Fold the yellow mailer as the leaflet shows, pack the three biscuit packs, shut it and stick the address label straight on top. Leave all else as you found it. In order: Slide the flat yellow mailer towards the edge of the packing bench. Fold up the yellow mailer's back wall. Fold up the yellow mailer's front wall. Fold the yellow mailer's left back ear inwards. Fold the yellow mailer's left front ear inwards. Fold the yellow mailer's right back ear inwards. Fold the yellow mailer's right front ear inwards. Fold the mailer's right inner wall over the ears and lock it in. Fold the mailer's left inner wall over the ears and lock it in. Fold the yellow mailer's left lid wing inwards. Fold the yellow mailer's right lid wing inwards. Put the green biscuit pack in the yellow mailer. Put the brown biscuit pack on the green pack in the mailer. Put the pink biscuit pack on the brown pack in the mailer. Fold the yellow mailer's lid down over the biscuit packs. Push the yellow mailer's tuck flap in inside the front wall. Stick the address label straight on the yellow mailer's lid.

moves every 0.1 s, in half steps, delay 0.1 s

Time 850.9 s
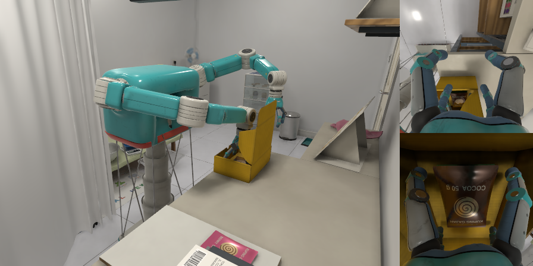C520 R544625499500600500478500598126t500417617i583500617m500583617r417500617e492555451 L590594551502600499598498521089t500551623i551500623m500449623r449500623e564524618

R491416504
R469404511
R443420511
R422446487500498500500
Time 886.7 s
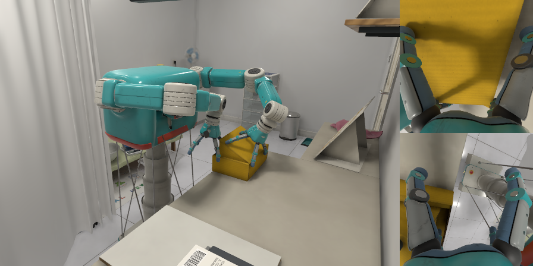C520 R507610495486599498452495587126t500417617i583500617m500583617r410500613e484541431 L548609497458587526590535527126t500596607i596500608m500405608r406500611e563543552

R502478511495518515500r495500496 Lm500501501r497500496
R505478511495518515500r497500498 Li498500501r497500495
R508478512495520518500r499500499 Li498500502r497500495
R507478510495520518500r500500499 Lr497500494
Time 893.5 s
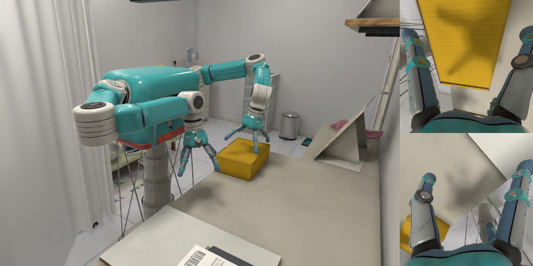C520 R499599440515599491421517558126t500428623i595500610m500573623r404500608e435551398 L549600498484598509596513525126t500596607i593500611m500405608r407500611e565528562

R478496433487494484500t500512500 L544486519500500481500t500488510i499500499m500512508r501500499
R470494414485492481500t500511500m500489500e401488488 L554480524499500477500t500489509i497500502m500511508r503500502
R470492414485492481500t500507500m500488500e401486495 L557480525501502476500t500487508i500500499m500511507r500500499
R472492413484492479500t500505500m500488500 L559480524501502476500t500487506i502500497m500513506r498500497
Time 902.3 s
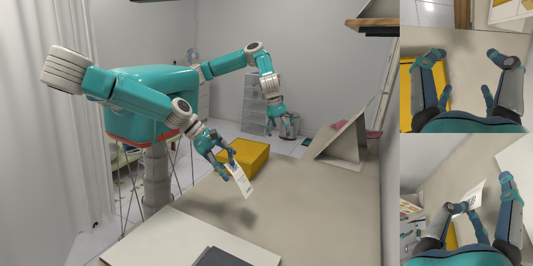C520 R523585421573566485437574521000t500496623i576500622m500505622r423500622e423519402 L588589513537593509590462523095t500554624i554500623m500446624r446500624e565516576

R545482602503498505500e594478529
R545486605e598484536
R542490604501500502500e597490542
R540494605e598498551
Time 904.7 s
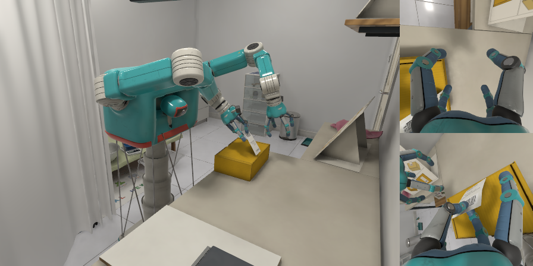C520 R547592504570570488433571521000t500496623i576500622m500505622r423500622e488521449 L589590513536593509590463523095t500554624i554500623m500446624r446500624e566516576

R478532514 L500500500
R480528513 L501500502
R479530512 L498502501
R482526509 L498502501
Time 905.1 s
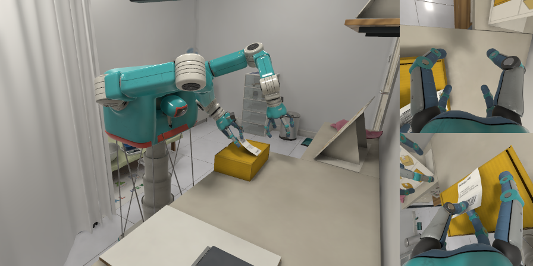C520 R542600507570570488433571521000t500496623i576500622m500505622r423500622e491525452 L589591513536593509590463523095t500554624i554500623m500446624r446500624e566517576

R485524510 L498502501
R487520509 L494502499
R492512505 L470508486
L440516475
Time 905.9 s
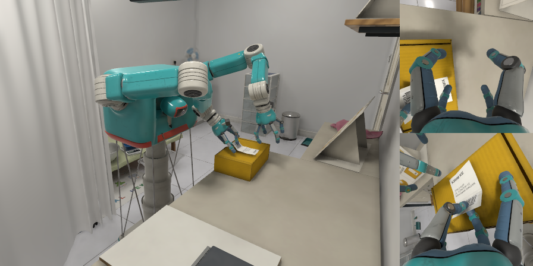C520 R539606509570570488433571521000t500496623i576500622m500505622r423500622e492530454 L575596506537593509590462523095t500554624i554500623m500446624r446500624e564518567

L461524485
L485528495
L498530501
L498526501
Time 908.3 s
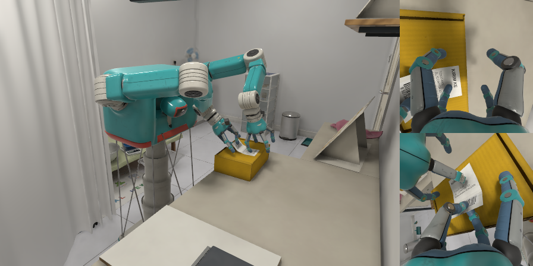C520 R539606509570570484434571525000t500496623i576500622m500505622r423500622e493531456 L567605502536593508590464523093t500554624i554500623m500448623r446500624e563523561

Rt500499500m500499500
Rt500498500m500502500 Lm500488499
Rt500497500m500503500 Lm500487499
Rt500497500m500504500
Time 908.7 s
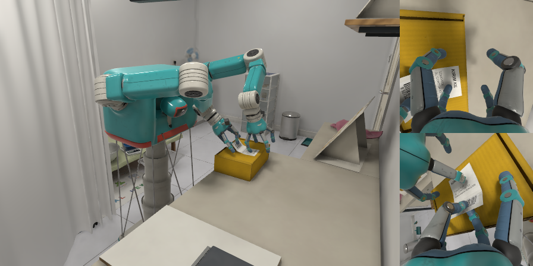C520 R539606509570570484434571525000t500495623i576500622m500506623r423500622e493531456 L567605502536593508590463523094t500554624i554500623m500447623r446500624e563523561

Rt500492500i506500497m500509500r494500497
Rt500488500i512500494m500515500r488500493
Ri514500492m500516500r486500491 Lm500486499
Rt500493501i513500491m500514500r487500491 Lm500486498
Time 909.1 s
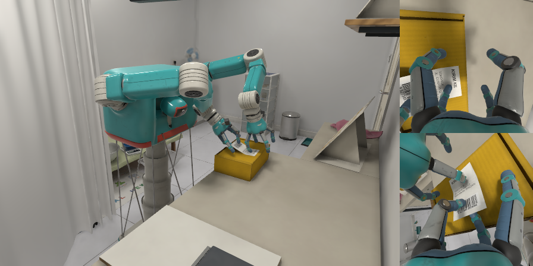C520 R539606509570570484434571525013t500487623i581500620m500514623r419500619e493531456 L567605502536593508590464523094t500554624i554500623m500447623r446500624e563523561

Ri509500493m500510500r491500493
Ri507500494r494500495
Ri506500495m500504500
Rm500501500r498500498
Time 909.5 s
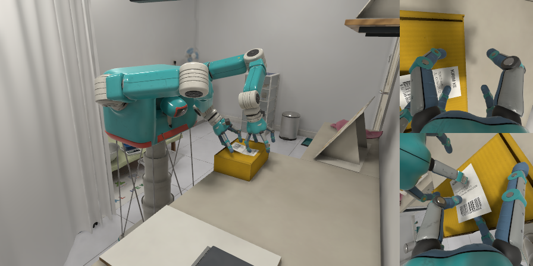C520 R540606509570570484434571525032t500480624i592500612m500526623r406500610e493531456 L567605502535593508590464523098t500554624i554500623m500443622r446500624e563523561

Ri503500497m500499500
Lm500491500
R489496505500496500500m500498500
R472492511500492500500i503500497m500497500e499488506 Lm500492500
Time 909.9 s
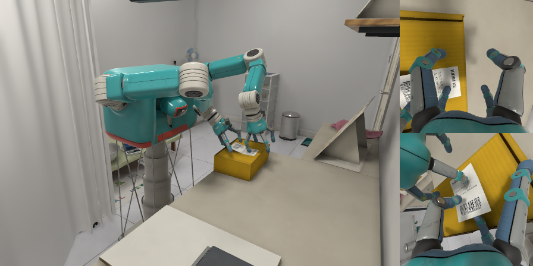C520 R540606509570570484434571525032t500480624i595500610m500525623r404500609e493531456 L567605502535593508590464523098t500554624i554500623m500443622r446500624e563523561

R458484513502492506500i503500497m500497500
R457474504505496511500m500496500 Lm500492500
R458466480506498513500 Lm500493500
R462460446504500514500
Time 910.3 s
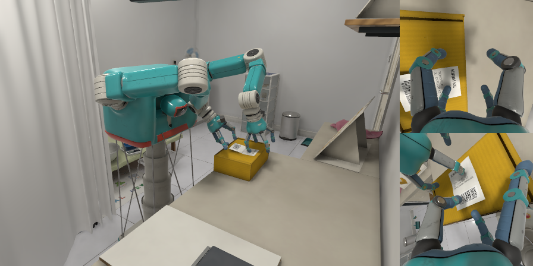C520 R532603511568573488431568523028t500480624i594500611m500522623r404500608e492528454 L567605502535593508590464523097t500554624i554500623m500444623r446500624e563523561

R464454423504500514500e449454416 Lm500493500
R464454416506500513500e436452410
R464456413507500514500e425458408 Lm500494500
R463462412505500516500e416464409
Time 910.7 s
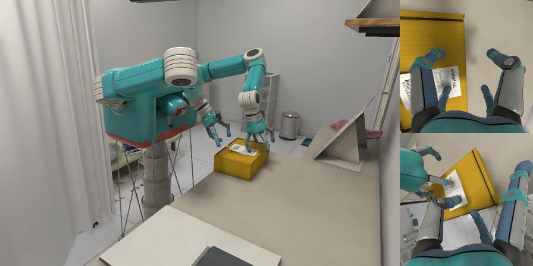C520 R524594497560579492424560525027t500480624i594500611m500520623r404500608e482518437 L567605502535593508591464523097t500554624i554500623m500444623r446500624e563523561

R463464407505500516500e405470414 L498500504
R462466405505500516500e394474419 L493484507
R461466404505500516500e386478429 L483476514m500495500
R459466405505500516500e384484440 L467480519m500502500
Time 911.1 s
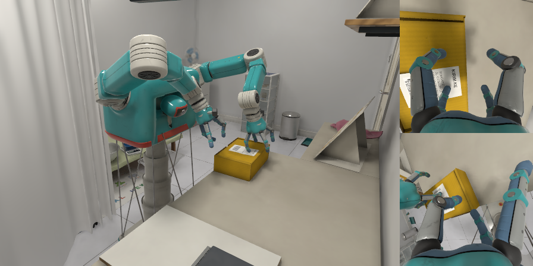C520 R516587477551586495418550528026t500480624i594500611m500520623r404500608e461512419 L566604503535593509590464522100t500554624i554500623m500441623r446500624e563522561

R469470427505500511500 L464494521m500506500
R484484465 L473506518
L486516512m500504500
L494522506
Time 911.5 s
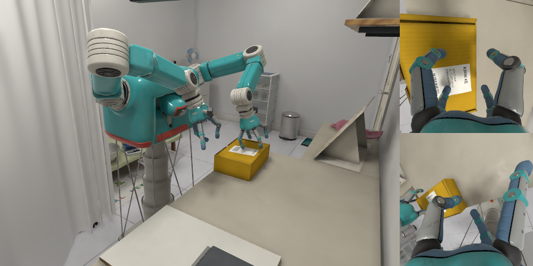C520 R509582462544590499414543529026t500480624i594500611m500520623r404500608e443510409 L560602507537593509590462522097t500554624i554500623m500444623r446500624e563520562

L497518502
L498510501
L498498504e497492499
L493480507m500497501
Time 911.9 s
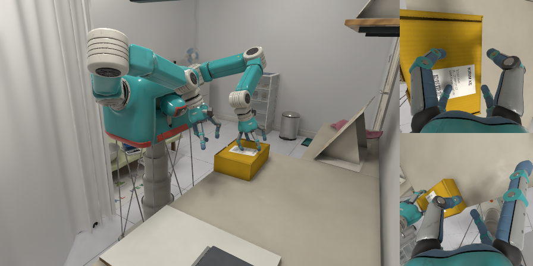C520 R509582462544590498414543529026t500480624i594500611m500520623r404500608e443510410 L559605507536593508590463522093t500554624i554500623m500448623r446500624e563521562

L480470513m500497501
L464478521m500499500
L463496524
L473510518
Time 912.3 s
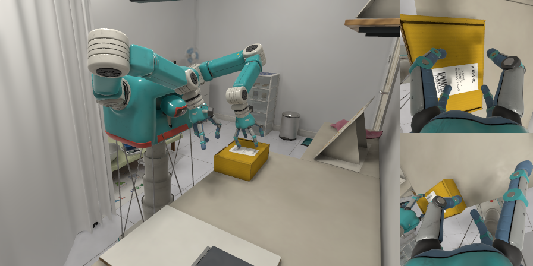C520 R510582462544590498414543529026t500480624i594500611m500520623r404500608e443510410 L555602510537593509590462522096t500554624i554500623m500445624r446500624e562517562

L485518510
L493524504
L498520501
hold
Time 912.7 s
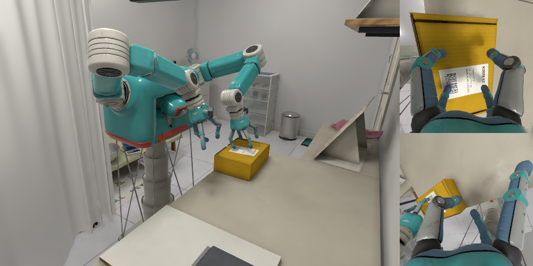C520 R510582462544590498414543529026t500480624i594500611m500520623r404500608e443510410 L551605512537593509590462522095t500554624i554500623m500446623r446500624e562519561

hold
Lm500497501
Lm500496501
R500498500
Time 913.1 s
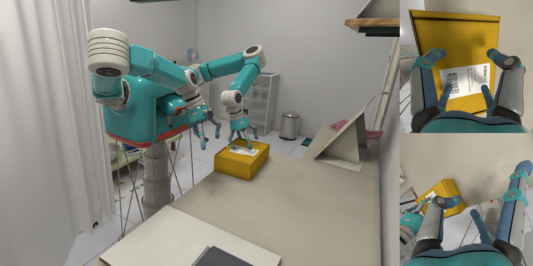C520 R510582462544590498414543529026t500480624i594500611m500520623r404500608e443510410 L551606512535593508590464522093t500554624i554500623m500448623r446500624e563520562

Lm500495501
L506486501
L511452498m500494501
L516426502m500498500
L520422513m500501500e493450540
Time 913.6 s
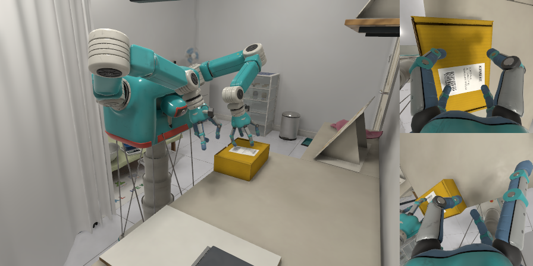C520 R510582462544590498414543529026t500480624i594500611m500520623r404500608e443510410 L552600512536593509590463522098t500554624i554500623m500444624r446500624e562517563

L534436533m500502500
L546454549
L554464560
L556466564
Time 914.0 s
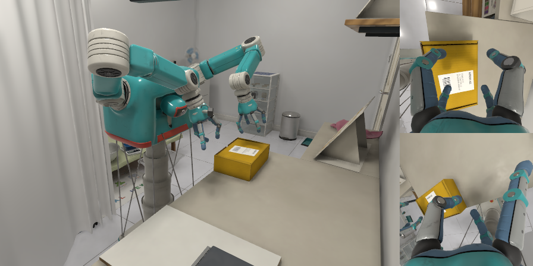C520 R510582462544590498414543529026t500480624i594500611m500520623r404500608e443510410 L560588519536593509590463522096t500554624i554500623m500445623r446500624e562509575

L555466565
L555466565
L556466564
L556466564e487496578
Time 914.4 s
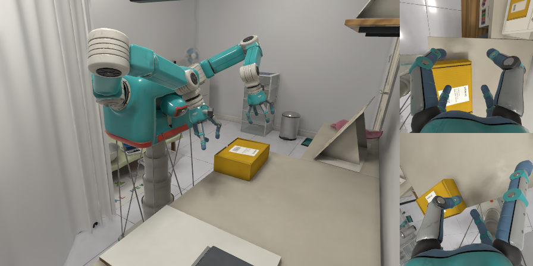C520 R510582462544590498414543529026t500480624i594500611m500520623r404500608e443510410 L573581533536593509590463522096t500554624i554500623m500445623r446500624e563508594

L543474551
L518486524
L503494505
hold
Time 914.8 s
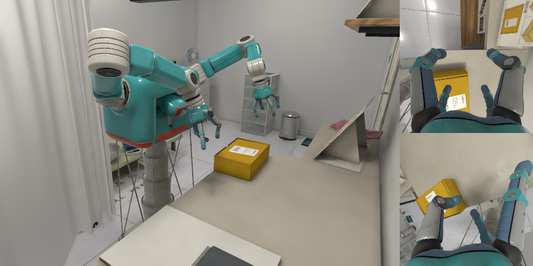C520 R510582462544590498414543529026t500480624i594500611m500520623r404500608e443510410 L580577542536593509590463522096t500554624i554500623m500445623r446500624e561508606

hold
hold
hold
hold
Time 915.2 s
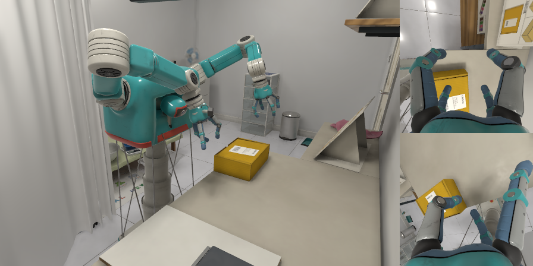C520 R510582462544590498414543529026t500480624i594500611m500520623r404500608e443510410 L580577542537593509590462522096t500554624i554500623m500445623r446500624e561508606

hold
hold
hold
hold
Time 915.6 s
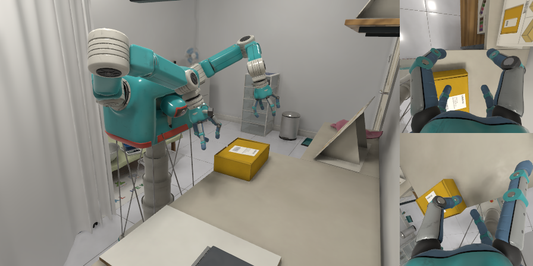C520 R510582462544590498414543529026t500480624i594500611m500520623r404500608e443510410 L580577541537593509590462522096t500554624i554500623m500445623r446500624e561508606

done
